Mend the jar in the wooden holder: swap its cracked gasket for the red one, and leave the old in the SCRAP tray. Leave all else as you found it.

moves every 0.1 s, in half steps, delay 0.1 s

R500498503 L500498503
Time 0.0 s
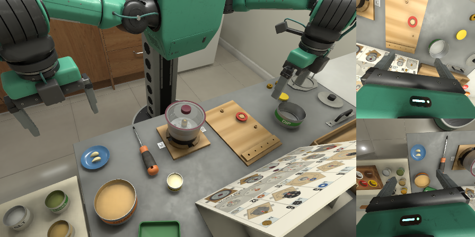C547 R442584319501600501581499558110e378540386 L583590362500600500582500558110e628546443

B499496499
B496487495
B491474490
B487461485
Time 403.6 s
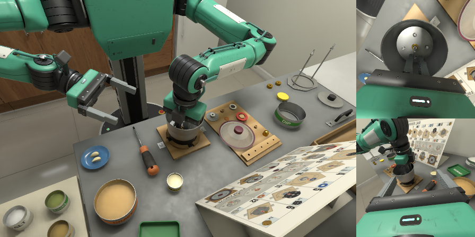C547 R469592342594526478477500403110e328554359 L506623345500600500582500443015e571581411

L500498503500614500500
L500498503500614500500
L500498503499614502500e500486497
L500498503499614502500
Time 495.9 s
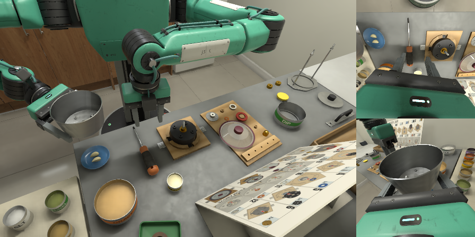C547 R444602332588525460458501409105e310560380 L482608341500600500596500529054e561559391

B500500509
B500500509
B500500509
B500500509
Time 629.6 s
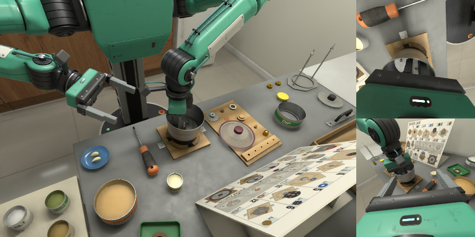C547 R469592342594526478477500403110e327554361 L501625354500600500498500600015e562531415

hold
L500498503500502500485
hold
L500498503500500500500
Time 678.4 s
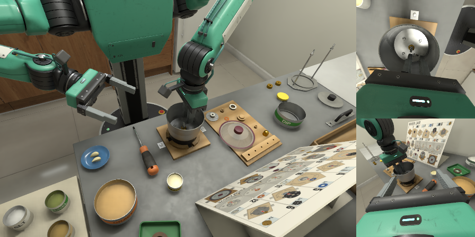C547 R469592342594526478477500403110e327554360 L512621357500600500460500592019e557516422

L499500504
hold
hold
L502504501
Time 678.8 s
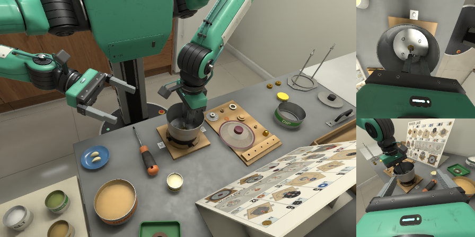C547 R469592342594526478477500403110e327554360 L512622357500600500460500592019e557516422

L502510501
L502512501
L500512503
L500510503
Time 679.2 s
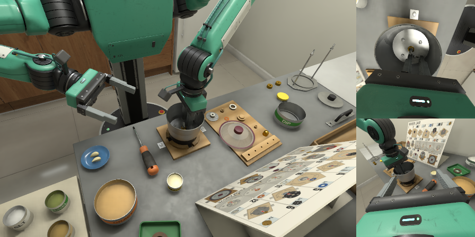C547 R469592342594526478477500403110e327555360 L512624357500600500460500592019e557517421

L500510503
hold
hold
hold
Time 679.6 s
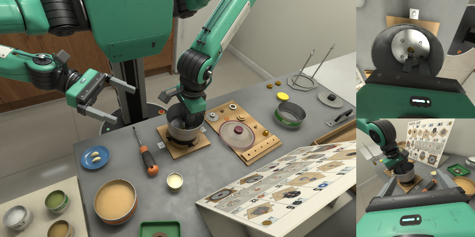C547 R469592342594526478477500403110e327554360 L512626357500600500460500592019e557518420

hold
L499500504
L499498504
hold
L499496504
L500496506
L500496506
L500496506
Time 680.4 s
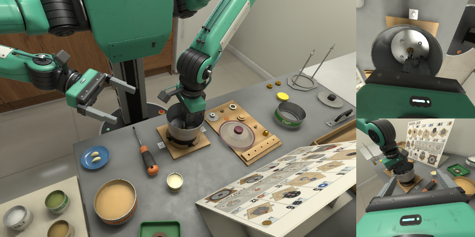C547 R469592342594526478477500403110e327555360 L511626357500600500460500592019e557518420

hold
hold
L502496501
L501496498500500500497
L503498500
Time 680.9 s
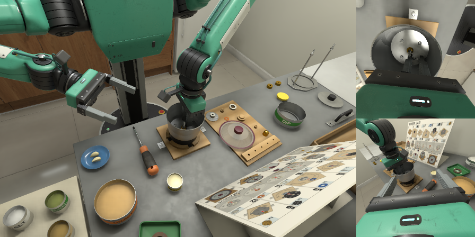C547 R469592342594526478477500403110e327554360 L511625357500600500460500592019e557518421

hold
hold
hold
L500498503
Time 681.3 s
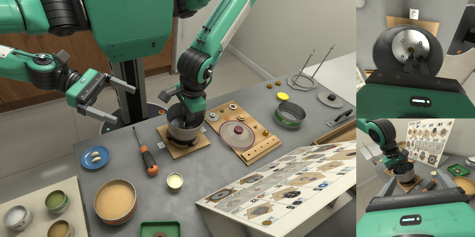C547 R469592342594526478477500403110e327554360 L512625357500600500460500592016e558518420

L499498504
hold
L499496504
L500496506
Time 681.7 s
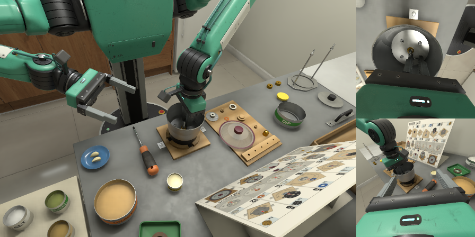C547 R469592342594526478477500403110e327555360 L511625357500600500460500592016e557518420

hold
hold
hold
L499498504
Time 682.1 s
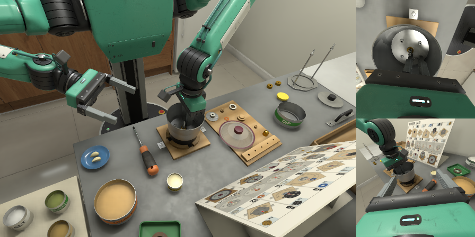C547 R469592342594526478477500403110e327555360 L511625357500600500460500592016e558518421

L499496504
hold
L500496506
L502494504
